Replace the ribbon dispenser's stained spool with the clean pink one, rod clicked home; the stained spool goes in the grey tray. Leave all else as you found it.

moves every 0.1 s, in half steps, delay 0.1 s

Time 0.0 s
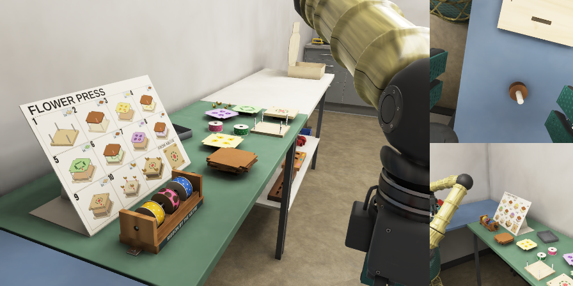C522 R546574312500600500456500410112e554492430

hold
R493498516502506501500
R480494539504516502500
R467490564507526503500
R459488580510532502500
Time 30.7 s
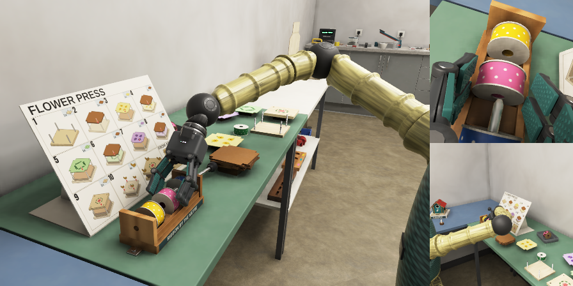C522 R477595416470564429408500539070e588536529

hold
R500494500501500498500
R500466500506500496500
R502438505513500495500
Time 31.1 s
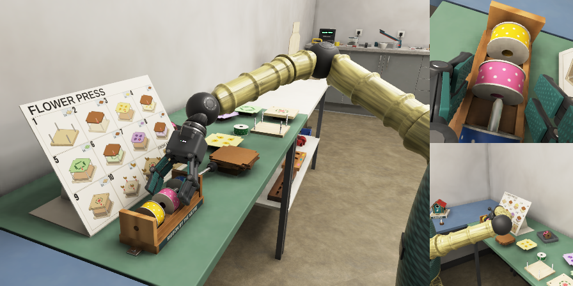C522 R477592416471566430408500539070e588533528

R512434523524500491500e518414469
R520446548530500487500e529410469
R531472573533500486500e538428480
R537498589533500484500e541446488
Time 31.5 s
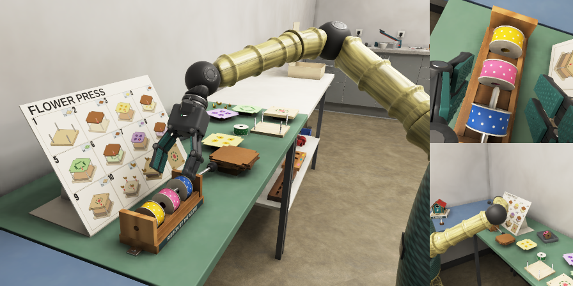C522 R481581426476580445408500539070e594516523

R540508597535500485500
R542508596535500485500
R542510596536500483500
R538514592535500485500
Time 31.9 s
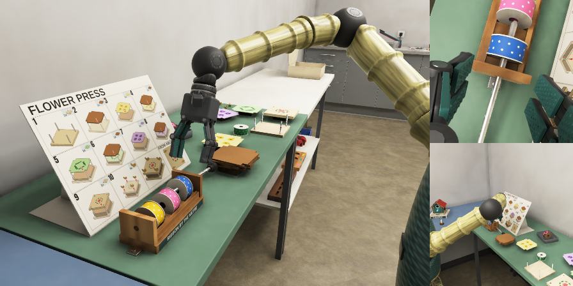C522 R490583446486593467408500539070e603508521

R531532573530500487500
R524550553525500489460e496482485
R513566530518500490460e481490485
R504570511511500494460
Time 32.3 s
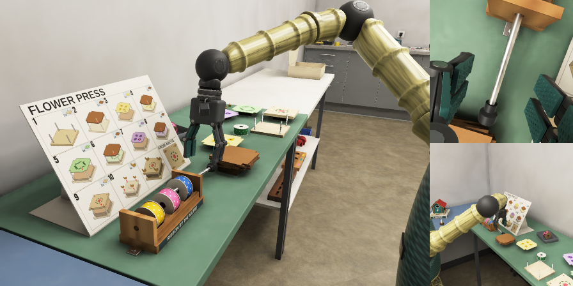C522 R495592458493598484408500540054e603504519

R502558501508500497472
R502538501505500498500
R503516499
hold
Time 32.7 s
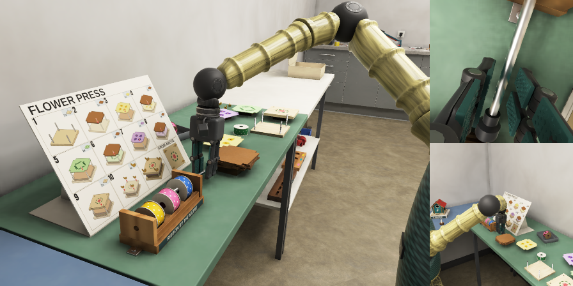C522 R495601459495599487408500540026e599506518

R500500500
hold
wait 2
R500500500500500500474
hold
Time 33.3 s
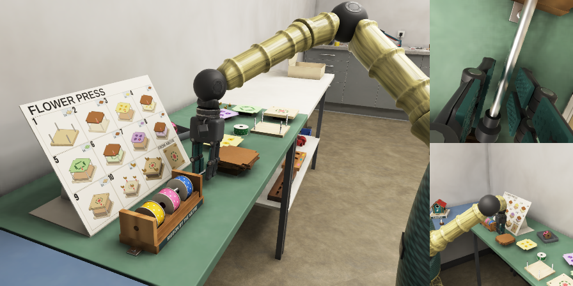C522 R495602459495599488408500540026e599506518

hold
hold
hold
hold
R500494500505500498500
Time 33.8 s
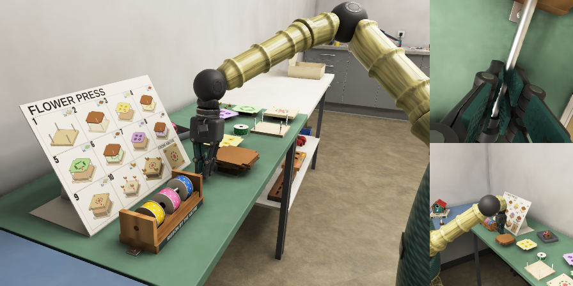C522 R495602459495599487408500540009e599506518

R498488499513500495500
R498482495517500492500
R497484492516500494500
R494488484511500496500
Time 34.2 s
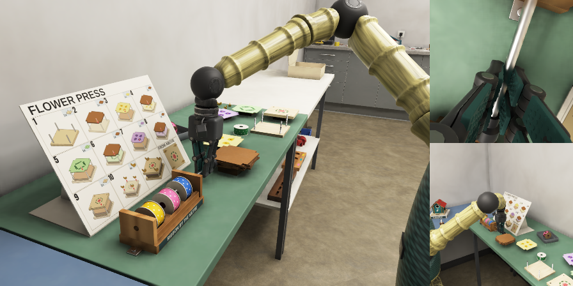C522 R495599458499600496408500540008e596500512

R489494471505500498500
R482498457
R477500448
R479500453
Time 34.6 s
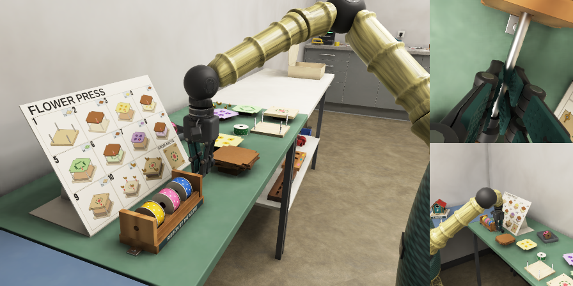C522 R492598451500600500408500540008e589498505

R484500467
R492500479
hold
R501500498500500500534
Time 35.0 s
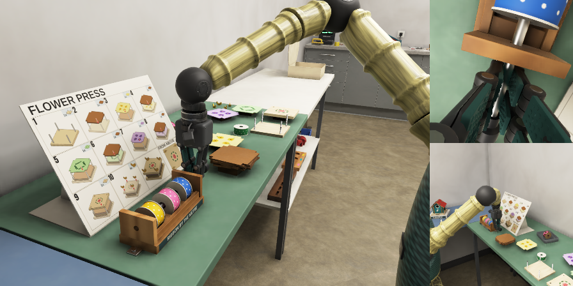C522 R489598445500600500408500540008e586498502

hold
hold
hold
hold
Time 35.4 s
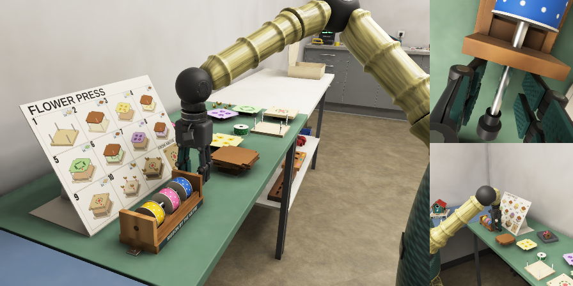C522 R489598445500600500408500540043e586498502

hold
R505502513
R516504538497500501500
R525506557e543510541
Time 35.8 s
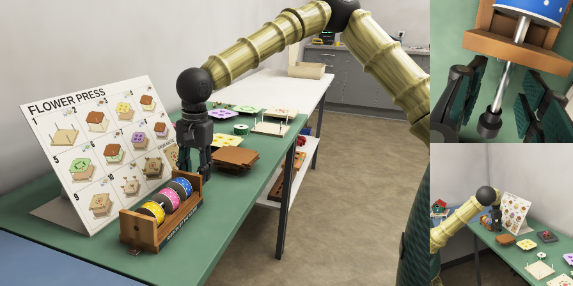C522 R491599448500600500408500540043e588499505

R528506565495500502500e548510544
R524506555e542512539
R518504539e530510527
R510502522e516506514
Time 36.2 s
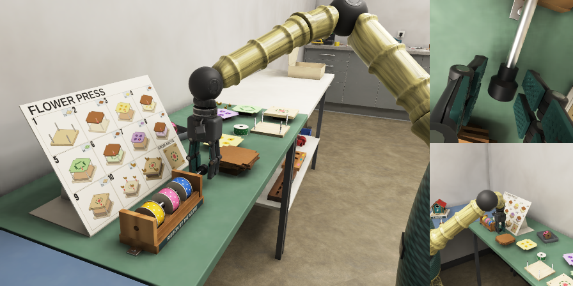C522 R496600460499600497408500540043e597501513

R504498506500500500500e505500504
hold
R498500499
hold
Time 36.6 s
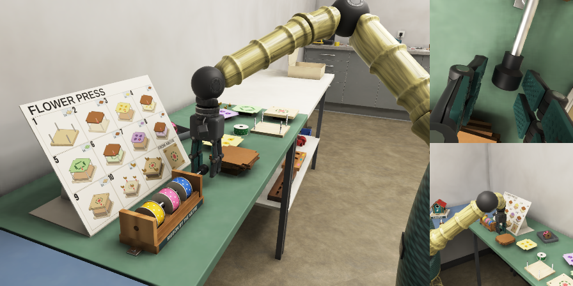C522 R496600461499600497408500540043e598502514

hold
R501498498500500500460
R501498498500500500460
R500500500500500500462
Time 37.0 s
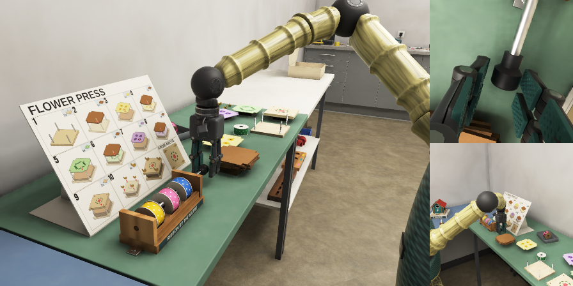C522 R496600461499600497408500540026e598502514

hold
R499500497
R497496492503500499500
R492492483506500496500
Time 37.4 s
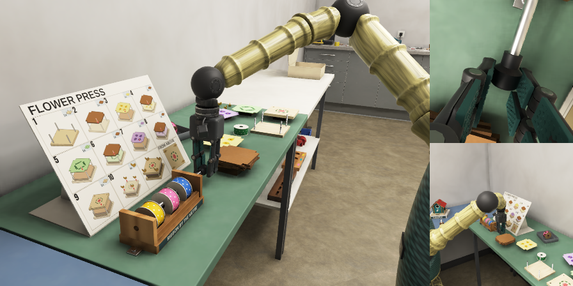C522 R496600461499600497408500540025e597501513

R488492473505500498500
R486496467
R488500468
R487500470
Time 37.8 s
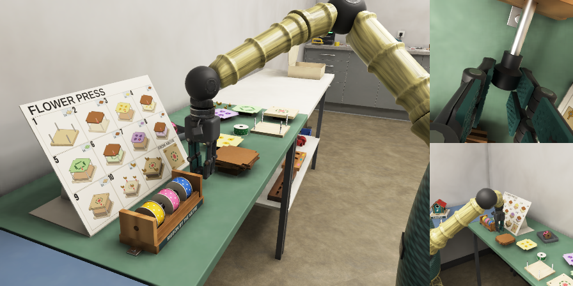C522 R493599455500600500408500540025e592499508

R489500475
R493500481
hold
R499498497
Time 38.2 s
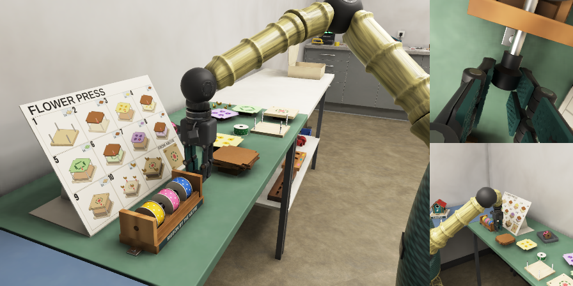C522 R492599451500600500408500540025e590499506

hold
hold
R497500492
R493500481
R491500476
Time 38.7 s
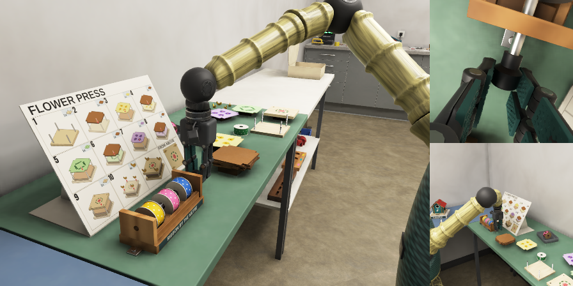C522 R491599450500600500408500540025e588499505

R491500476
R490500478
R491500481
R491500481
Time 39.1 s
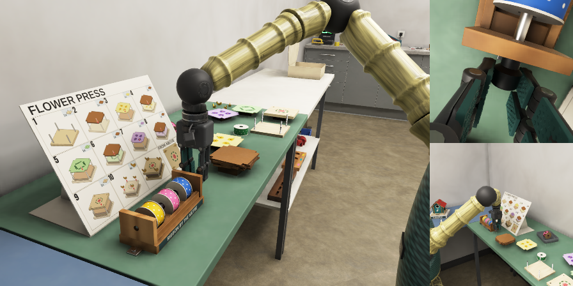C522 R490599446500600500408500540025e586499503

hold
R493502481
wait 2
R495502487
R497502492
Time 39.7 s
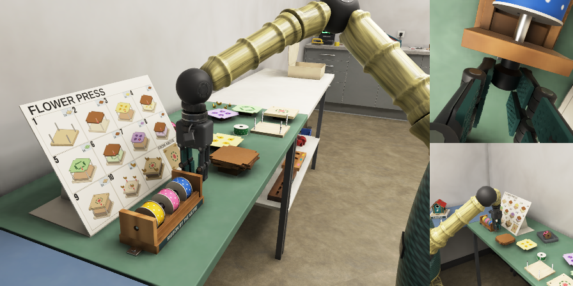C522 R490599446500600500408500540025e586498503

R499502497
R501502503
hold
R501502503e503496497
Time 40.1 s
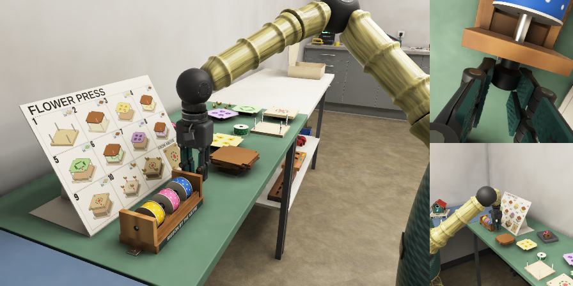C522 R490599446500600500408500540025e586499504

Re503496497
R503500503
R503502503500500500525
hold
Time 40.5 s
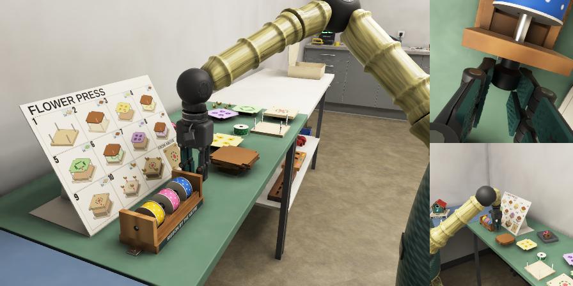C522 R490599446500600500408500540029e587498503

hold
R499498497
R497494497
R501470503
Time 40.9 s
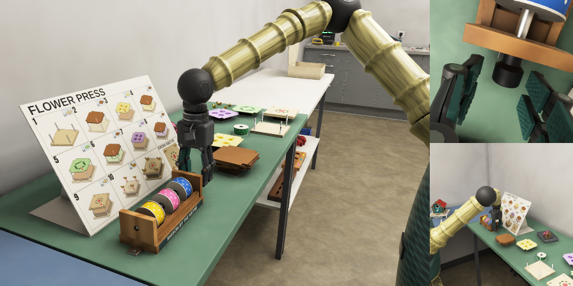C522 R490599447500600500408500540051e587498503

R504446511503498499500
R509434519507490499500
R510438526512484499540
R511446534517478497540
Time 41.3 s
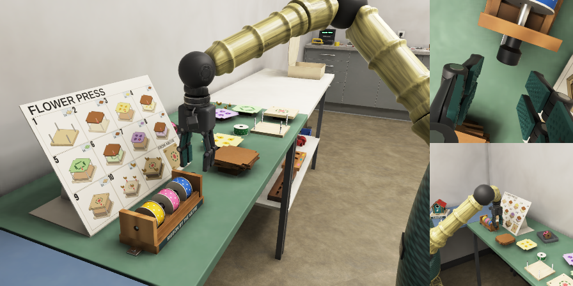C522 R492586451500600504406499534052e592494503

R511450538520474496540
R511454538521474496540
R512454541521474496520
R512456541521474496500
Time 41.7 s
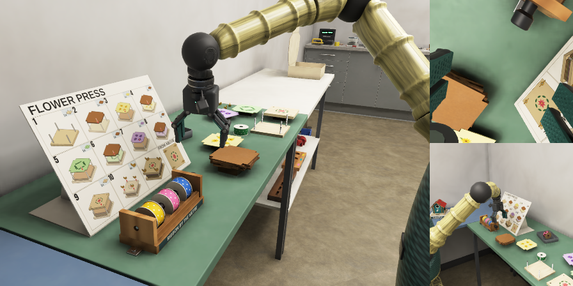C522 R494576459501598519401498514112e597490502

R511458538520474496500
R509462533517478497500
R508468526514482498500e519482491
R507478519512488499500
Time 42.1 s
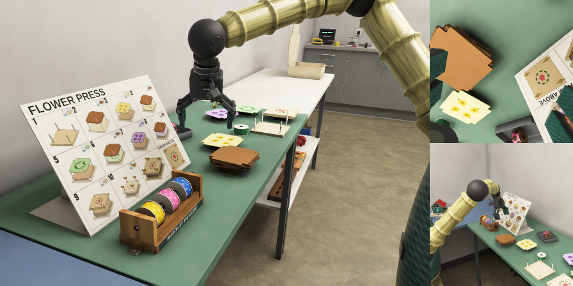C522 R496568467498595531400499497112e602486501

R504486511507492499500
hold
hold
hold
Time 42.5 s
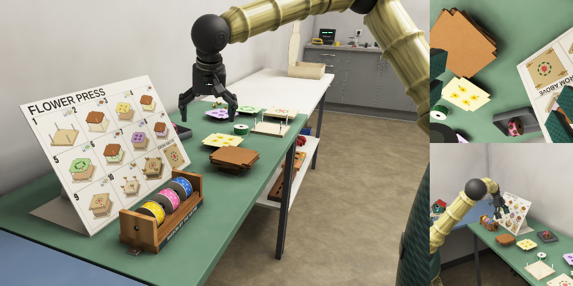C522 R497566468498594534400500493112e604485501

hold
hold
hold
hold
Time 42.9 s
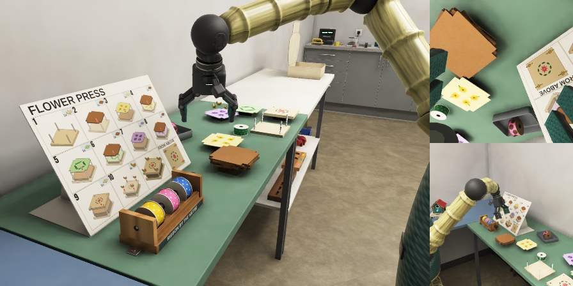C522 R497566468498594534400500494112e603485501

hold
hold
hold
hold
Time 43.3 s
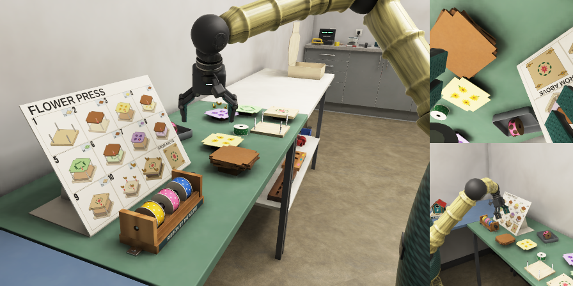C522 R497566468498594534400500494112e603485501

hold
hold
hold
hold
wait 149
done
